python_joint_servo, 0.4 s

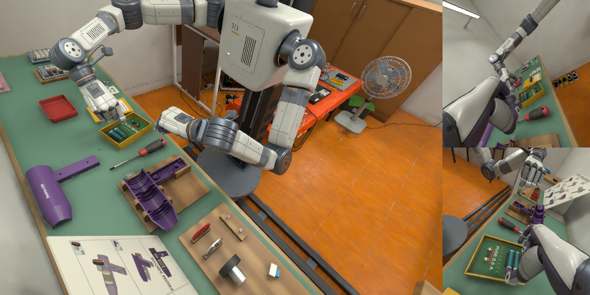R joints 87 29 -94 65 128 -74 -59, 583 -100 885, -22 -1 -97, -3 100 0, 39, tips 15 6 121, 16 78 110, 6 44 75, -10 40 66, -21 39 60. L joints 28 19 -6 108 81 -86 -41, 508 92 938, 11 -48 -87, -20 85 -50, 0, tips 21 -44 81, 18 -45 123, 6 -44 74, -10 -41 66, -22 -39 60. Torso joints 629. Base. Camera 757 511 1399, -53 -43 -73, -73 66 14
right.servo_j([1.512, 0.508, -1.648, 1.136, 2.237, -1.288, -1.036])
right.gripper.move(0.039)
right.move_thumb(0.015, 0.006, 0.121)
right.move_index(0.016, 0.078, 0.110)
right.move_middle(0.006, 0.044, 0.075)
right.move_ring(-0.010, 0.040, 0.066)
right.move_little(-0.021, 0.039, 0.060)
left.servo_j([0.484, 0.336, -0.107, 1.887, 1.415, -1.508, -0.713])
left.gripper.move(0.000)
left.move_thumb(0.021, -0.044, 0.081)
left.move_index(0.018, -0.045, 0.123)
left.move_middle(0.006, -0.044, 0.074)
left.move_ring(-0.010, -0.041, 0.066)
left.move_little(-0.022, -0.039, 0.060)
torso.move(0.629)
base.move(0.000, 0.000, 0.000)

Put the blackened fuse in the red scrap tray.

right.servo_j([1.569, 0.603, -1.712, 1.348, 2.126, -1.104, -0.681])
right.gripper.move(0.014)
right.move_thumb(0.017, 0.025, 0.107)
right.move_index(0.018, 0.061, 0.108)
right.move_middle(0.006, 0.044, 0.074)
left.servo_j([0.487, 0.337, -0.107, 1.887, 1.416, -1.509, -0.712])
left.move_index(0.017, -0.045, 0.123)
left.move_middle(0.006, -0.043, 0.074)
left.move_ring(-0.010, -0.040, 0.067)
